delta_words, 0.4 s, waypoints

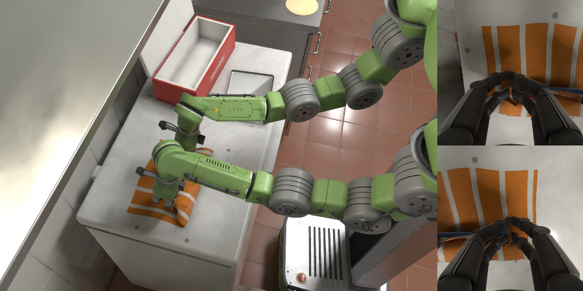R -120 1056 655, -16 99 5, 29 0 96, 0, tips 18 -3 147, 18 6 148, -18 5 148, -18 -9 147. L -168 1056 502, -17 98 5, 30 0 95, 0, tips 18 2 147, 18 -7 148, -18 -6 148, -18 10 148. Base. Camera 1108, -1 84 55, 100 1 0

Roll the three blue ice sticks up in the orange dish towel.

R left 4 down 11 away 1 tipaway 0 open 22t500482499i500514498m500517498r500487498 L left 4 down 11 away 1 tipaway 0 open 22t500518499i500486499m500484499r500513499 B500500500
